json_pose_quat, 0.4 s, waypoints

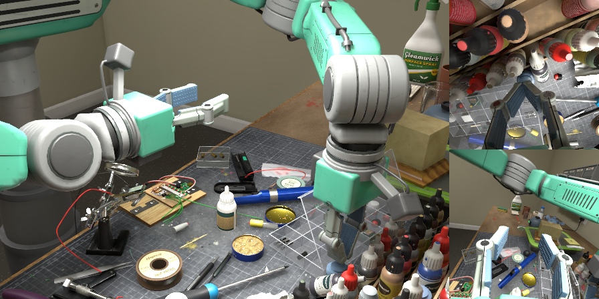R 416 94 216, 0 100 0, 100 0 0, 48. L 623 127 56, 0 0 -100, -10 -99 0, 0. Base. Camera 838 -309 440, -62 64 -46, 72 69 0
{"right": {"position": [0.416, 0.094, 0.216], "rotation": [0.501, -0.499, -0.501, -0.499], "gripper": 0.048}, "left": {"position": [0.623, 0.127, 0.056], "rotation": [0.001, -0.999, 0.051, 0.001], "gripper": 0.000}, "base": [0.000, 0.000, 0.000]}

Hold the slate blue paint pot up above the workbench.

{"right": {"position": [0.415, 0.094, 0.216]}, "left": {"position": [0.623, 0.127, 0.042], "rotation": [0.001, -0.999, 0.051, 0.000]}}
